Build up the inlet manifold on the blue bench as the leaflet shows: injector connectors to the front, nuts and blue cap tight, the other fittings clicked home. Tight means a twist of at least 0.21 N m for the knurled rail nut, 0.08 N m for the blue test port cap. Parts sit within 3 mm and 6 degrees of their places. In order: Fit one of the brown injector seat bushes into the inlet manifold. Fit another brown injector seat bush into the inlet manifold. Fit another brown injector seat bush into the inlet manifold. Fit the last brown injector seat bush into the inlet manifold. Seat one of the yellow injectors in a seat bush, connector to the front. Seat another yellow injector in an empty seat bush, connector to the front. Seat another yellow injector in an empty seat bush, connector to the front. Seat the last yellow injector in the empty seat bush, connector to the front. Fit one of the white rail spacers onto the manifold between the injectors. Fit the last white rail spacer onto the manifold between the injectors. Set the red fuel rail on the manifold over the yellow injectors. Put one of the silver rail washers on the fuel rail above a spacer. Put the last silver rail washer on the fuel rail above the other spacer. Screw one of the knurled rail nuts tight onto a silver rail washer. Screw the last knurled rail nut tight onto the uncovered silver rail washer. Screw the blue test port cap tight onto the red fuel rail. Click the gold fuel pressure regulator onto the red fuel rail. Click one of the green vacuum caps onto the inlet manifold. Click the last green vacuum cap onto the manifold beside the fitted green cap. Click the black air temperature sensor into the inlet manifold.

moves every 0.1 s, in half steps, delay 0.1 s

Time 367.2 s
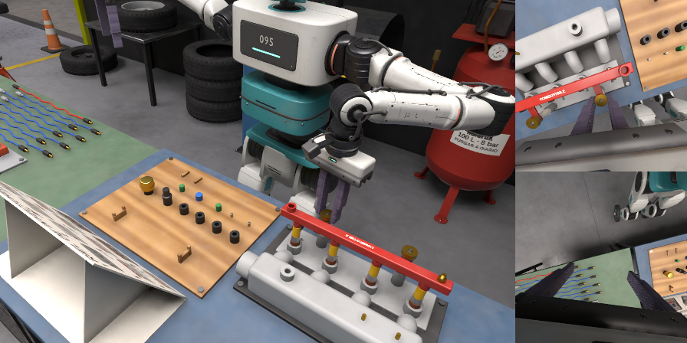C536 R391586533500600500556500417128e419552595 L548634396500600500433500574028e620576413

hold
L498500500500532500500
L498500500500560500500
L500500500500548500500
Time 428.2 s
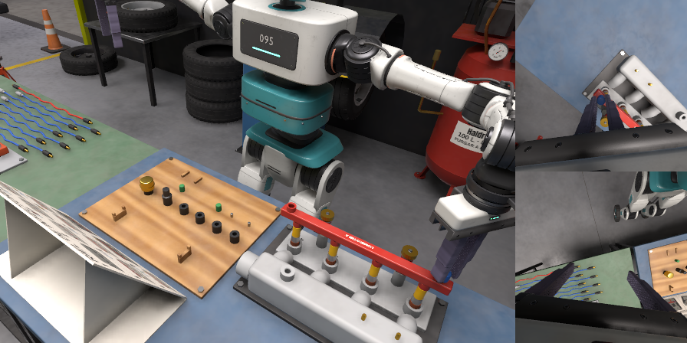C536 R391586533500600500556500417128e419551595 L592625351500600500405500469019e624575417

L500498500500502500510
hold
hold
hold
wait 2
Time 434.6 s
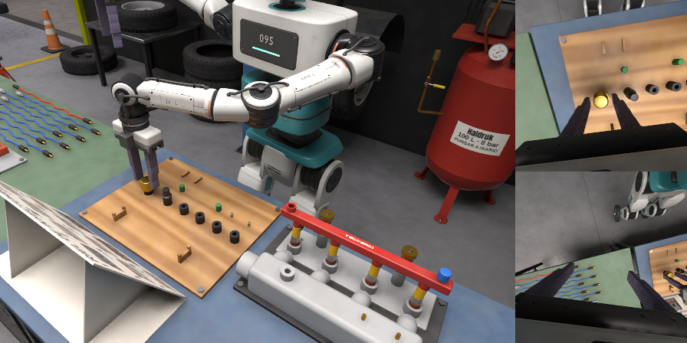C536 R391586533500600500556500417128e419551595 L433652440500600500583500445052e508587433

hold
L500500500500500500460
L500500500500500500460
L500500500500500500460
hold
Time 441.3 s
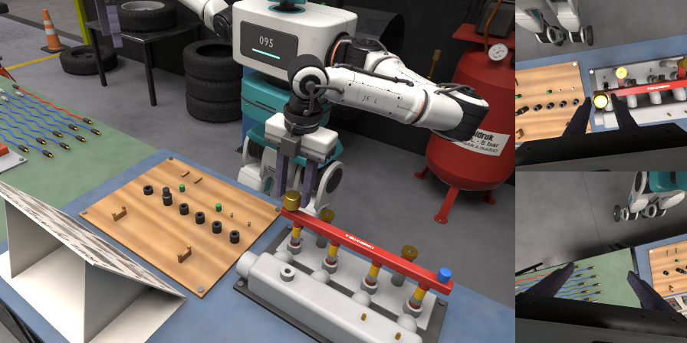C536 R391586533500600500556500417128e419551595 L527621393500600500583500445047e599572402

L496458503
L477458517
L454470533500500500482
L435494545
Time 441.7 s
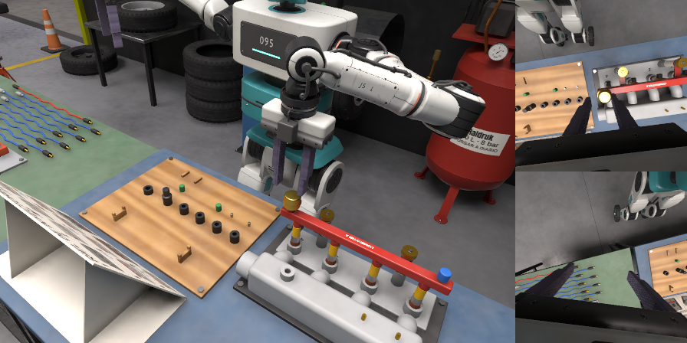C536 R391586533500600500556500417128e419551595 L522613397500600500583500445047e593570400

L425518553e430496485
L421530556e424500488
L421530556e425500492
L422530558
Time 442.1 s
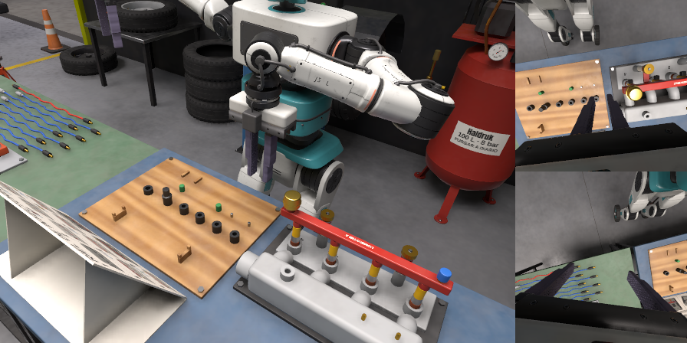C536 R391586533500600500556500417128e419551595 L505618409501600500583499445029e576569397

L421530556
L427540553
L434552547
L450564536
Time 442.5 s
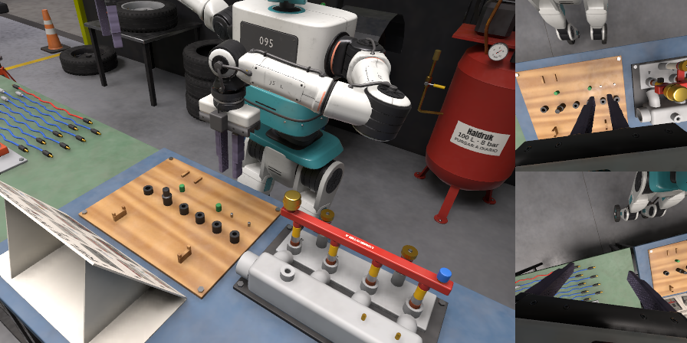C536 R391586533500600500556500417128e419551595 L489627421501600500583499445029e558572398

L466570525
L480576514
L491576506
L496564503
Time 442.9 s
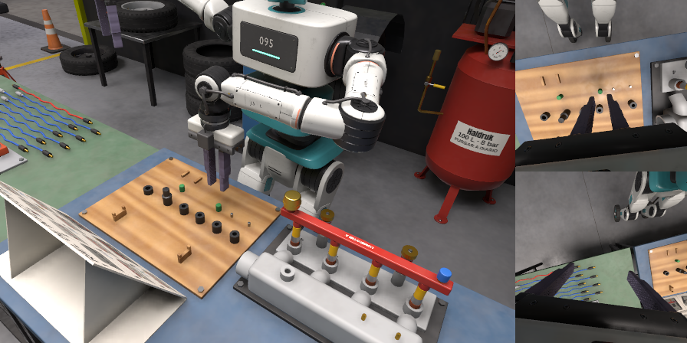C536 R391586533500600500556500417128e419551595 L484645424501600500583499445029e554581399

L500546502e502518502
L500524500e504504499
hold
hold
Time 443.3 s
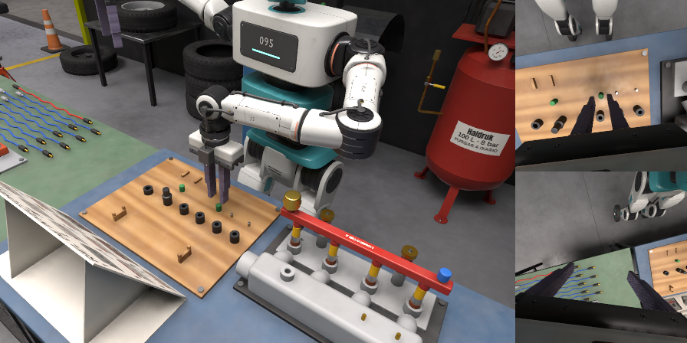C536 R391586533500600500556500417128e419551595 L483650425500600500583500445029e554583399

hold
L500510500
L500522500
L500530502
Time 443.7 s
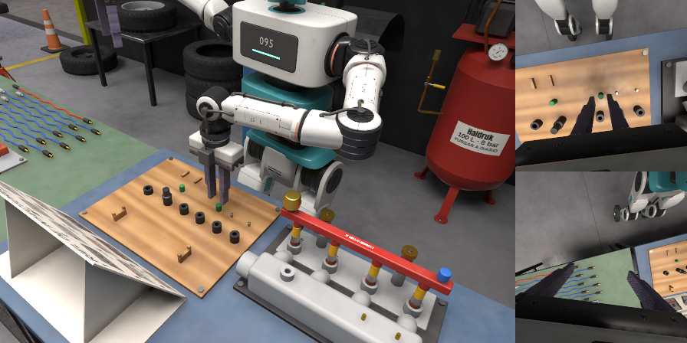C536 R391586533500600500556500417128e419551595 L483652424500600500583500445029e554584399

L500532502
L502528502
L500520500
L500510500
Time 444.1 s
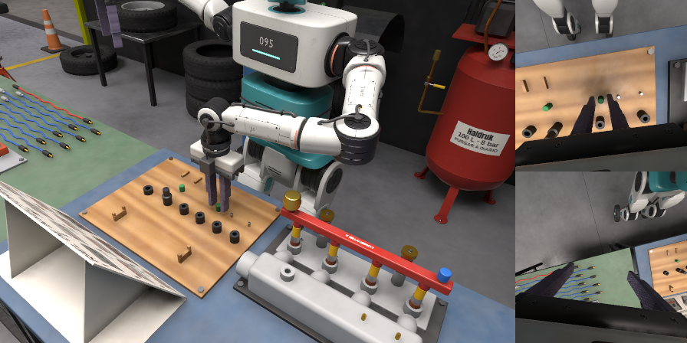C536 R391586533500600500556500417128e419551595 L483658425500600500583500445029e554587400

hold
hold
L500500500500500500471
hold
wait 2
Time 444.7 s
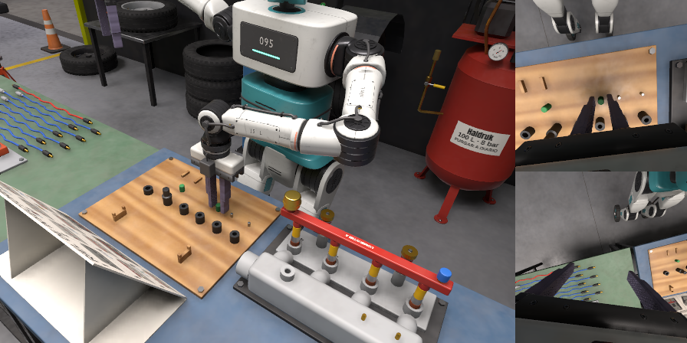C536 R391586533500600500556500417128e419551595 L484658425500600500583500445014e554587400

hold
hold
hold
hold
L500476498
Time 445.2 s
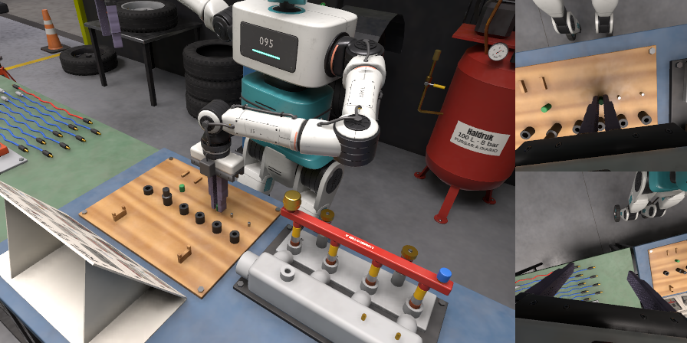C536 R391586533500600500556500417128e419551595 L484658425500600500583500445011e554587400

L503448495
L513426481
L523418463
L540432441
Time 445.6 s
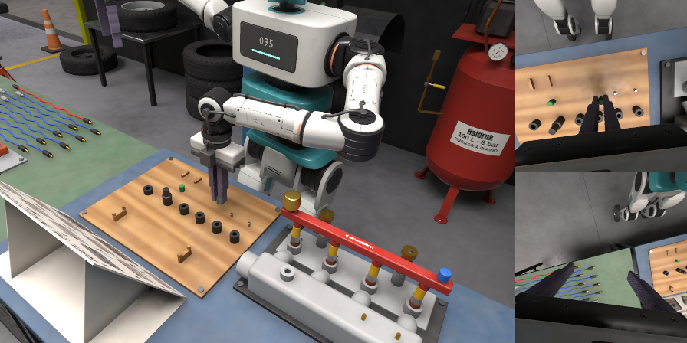C536 R390586533500600500556500417128e419551595 L485646422500600500583500445011e558581398

L550454423e563470490
L556474412
L560484409
L562488409
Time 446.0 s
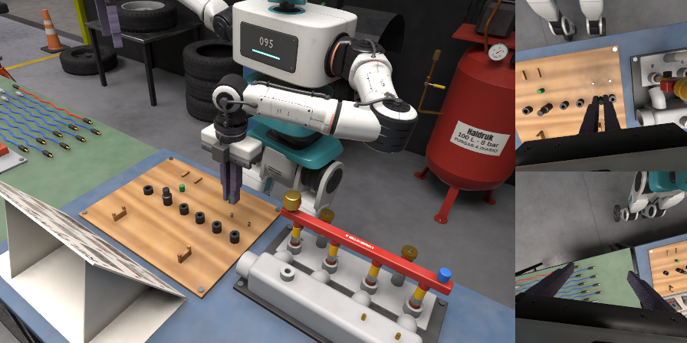C536 R391586533500600500556500417128e419551595 L497637405500600500583500445011e573577397

L564490410
L565490414
L567488416e556488507
L572488417
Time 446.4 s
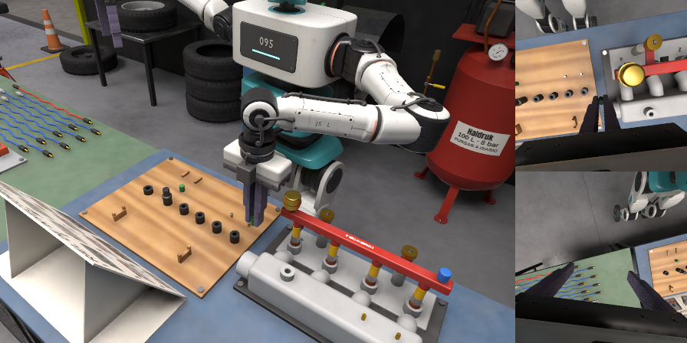C536 R391586533500600500556500417128e419551595 L511634385500600501583500445011e586575398

L574488418
L577490422
L577490424
L579490426
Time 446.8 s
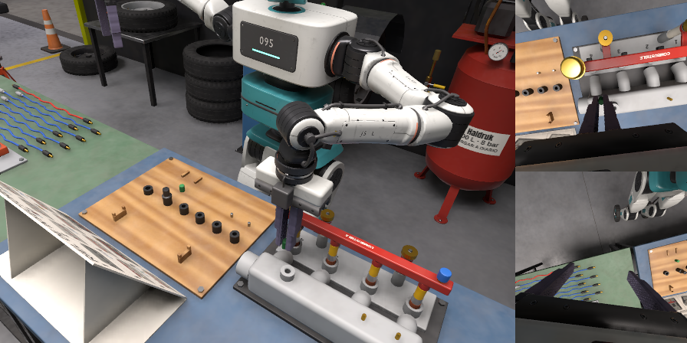C536 R391586533500600500556500417128e419551595 L530632366500600501583501445011e595575400

L582488427
L582488427
L582488427e514490508
L582488427e504488501
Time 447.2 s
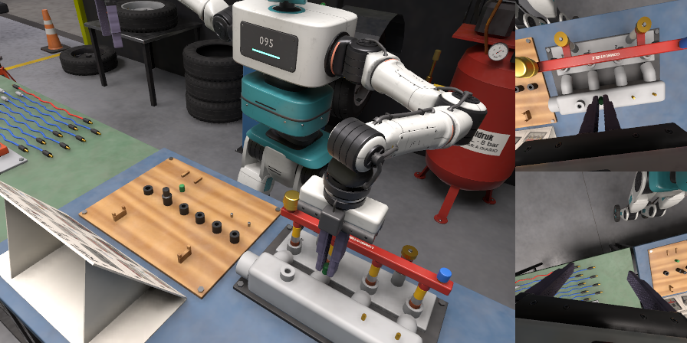C536 R391586533500600500556500417128e419551595 L545629352500600501583501445011e600574402

L580488428e496488499
L578490430
L573492435
L554504451
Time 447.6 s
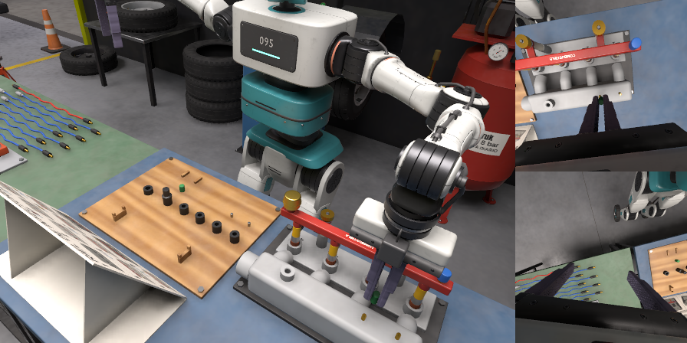C536 R391586533500600500556500417128e419551595 L565627335499600501583501445011e597572401

L531514470
L511512486
L503504495
hold
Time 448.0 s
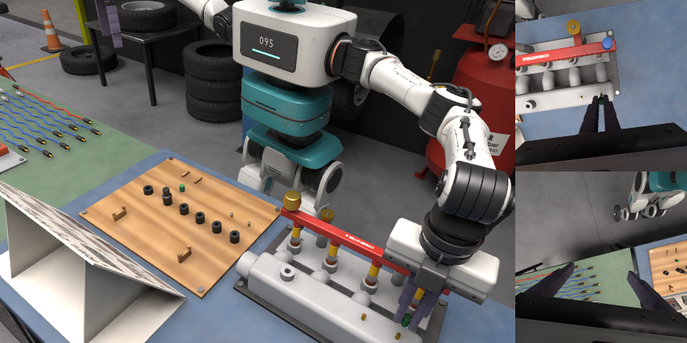C536 R391586533500600500556500417128e419551595 L569629331500600500583500445011e595572400

hold
L498516500
L498532500
L500534502
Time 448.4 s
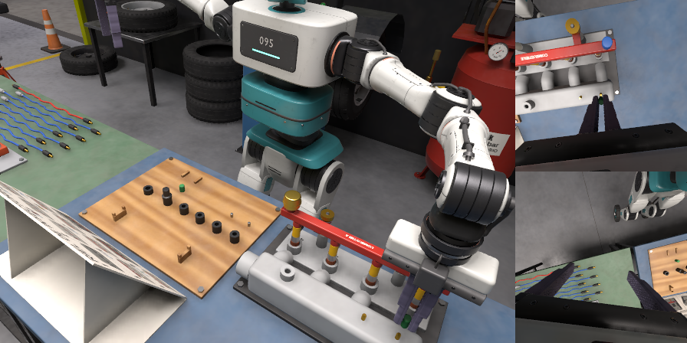C536 R391586533500600500556500417128e419551595 L569631331500600500583500445011e595573400

L500528500
L500524500
L500520500
L500518500
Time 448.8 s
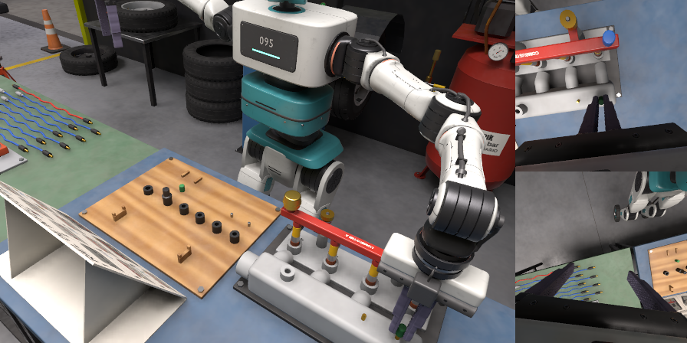C536 R391586533500600500556500417128e419551595 L569637331500600500583500445013e596575401

L500516500
L498516500
L498516500
hold
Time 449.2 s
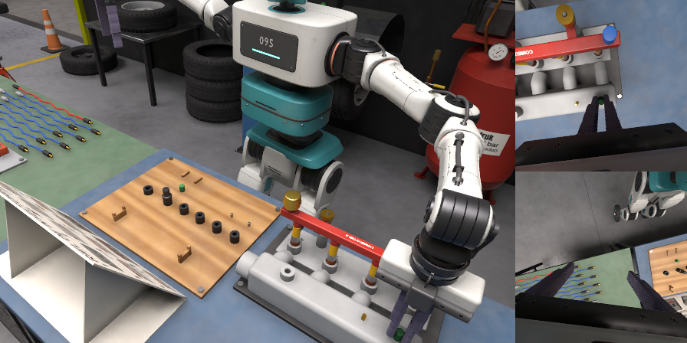C536 R391586533500600499556500417128e419551595 L569640331500600499584500445014e596576401

hold
L500510500
L500506500
L500500500
L500496500
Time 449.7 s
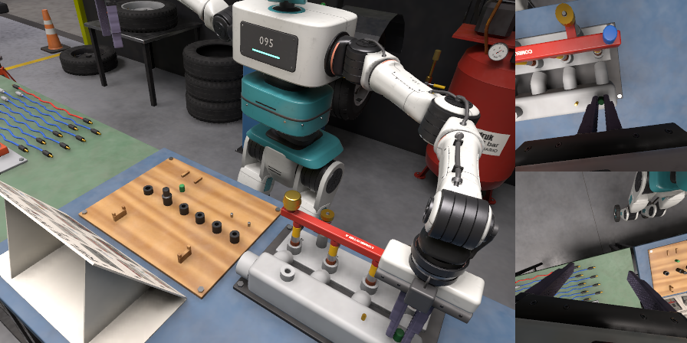C536 R391586533500600500556500417128e419551595 L569640331500600500583500445014e596576401

hold
hold
L500496500500500500512
hold
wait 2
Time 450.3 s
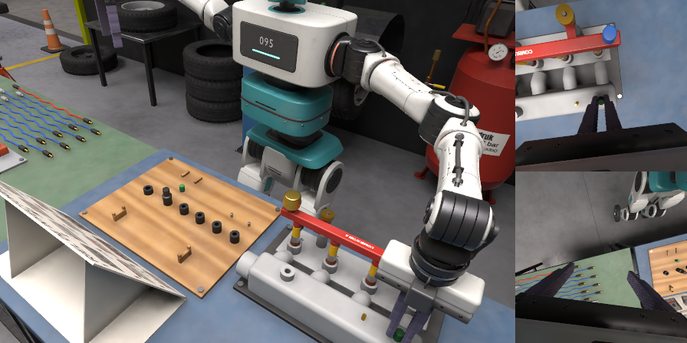C536 R391586533500600500556500417128e419551595 L569640331500600500583500445022e596576401

hold
hold
hold
hold
L498476502
